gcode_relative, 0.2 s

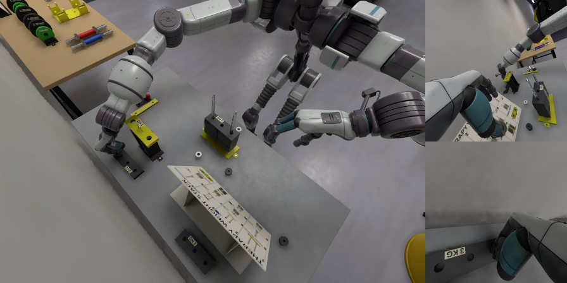R 981 -294 29, -18 15 -97, 74 -63 -24, 0, tips 30 54 100, 27 55 152, 8 55 93. L 603 264 384, 18 -25 -95, -58 75 -31, 66, tips 22 -15 153, 30 -101 154, 5 -102 155. Base. Camera 985 303 881, -38 -33 -87, -70 72 3

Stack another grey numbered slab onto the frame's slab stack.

T1 G91 G1 X-0.4 Y-24.2 Z-0.2
T1 M100 (index) -0.6 2.8 0.5
